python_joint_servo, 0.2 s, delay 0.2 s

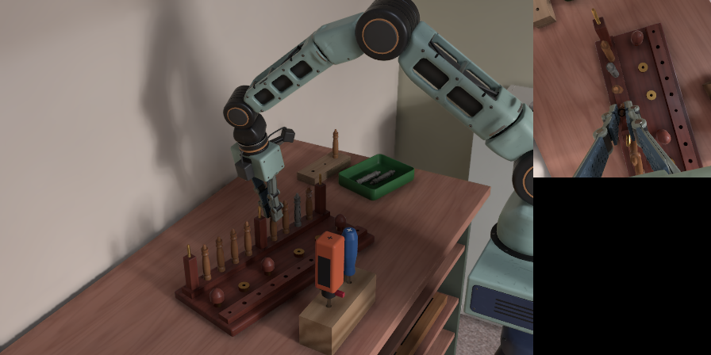R joints -12 46 -7 84 -9 56 116, 580 3 113, -6 -23 -97, -97 24 0, 13. Torso joints 429. Base. Camera -139 1143 938, 47 -74 -48, -85 -52 -4
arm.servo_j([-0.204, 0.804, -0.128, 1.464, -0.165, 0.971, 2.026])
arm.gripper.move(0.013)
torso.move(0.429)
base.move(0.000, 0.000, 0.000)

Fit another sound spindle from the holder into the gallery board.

arm.servo_j([-0.202, 0.799, -0.127, 1.468, -0.160, 0.976, 2.020])
arm.gripper.move(0.027)
